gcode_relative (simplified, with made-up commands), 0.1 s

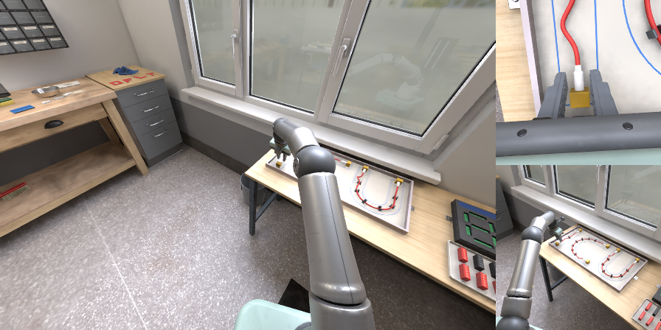R 764 164 51, 25 -10 -96, -39 -92 0, 25. Base. Camera 14 169 658, 72 17 -67, 23 -97 0

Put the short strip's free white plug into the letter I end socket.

G91 G1 X7.0 Y-4.4 Z5.9 A-0.5 B0.3 C8.0 S24.3
